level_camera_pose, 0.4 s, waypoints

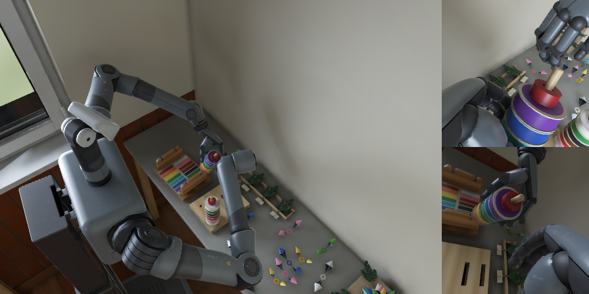R 53 1213 815, 7 99 -12, -14 13 98, 43, tips 16 17 123, 26 76 125, 6 77 124, -15 77 121. L -50 1259 931, -17 72 -68, -97 -26 -3, 51, tips 17 -14 124, 27 -80 124, 6 -82 124, -15 -75 120. Camera 1479, 0 78 62, 100 1 0
R513803454507599488486513598043t500500500i500500500m500500500r500500500 L488815483483572432403474497051t500500500i500500500m500500500r500500500

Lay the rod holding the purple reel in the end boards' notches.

Rt499500500r500499500 L485817493469581450410458488036t505459488i498526494m500516496r500503500
